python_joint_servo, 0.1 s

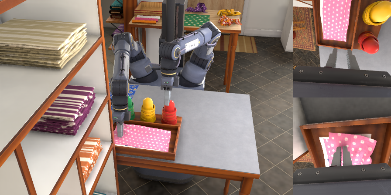R joints -16 61 -13 48 -11 64 103, 686 -120 34, 20 0 -98, -98 0 -20, 4. L joints -13 47 19 50 -37 86 -62, 615 82 191, 17 0 -99, -99 0 -17, 24. Torso joints 399. Base. Camera 1716 233 940, -82 -18 -55, -20 98 -2
right.servo_j([-0.282, 1.057, -0.233, 0.842, -0.188, 1.111, 1.791])
right.gripper.move(0.004)
left.servo_j([-0.232, 0.814, 0.339, 0.873, -0.638, 1.501, -1.079])
left.gripper.move(0.024)
torso.move(0.399)
base.move(0.000, 0.000, 0.000)

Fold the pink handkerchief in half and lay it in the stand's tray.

right.servo_j([-0.282, 1.067, -0.232, 0.828, -0.187, 1.115, 1.791])
right.gripper.move(0.007)
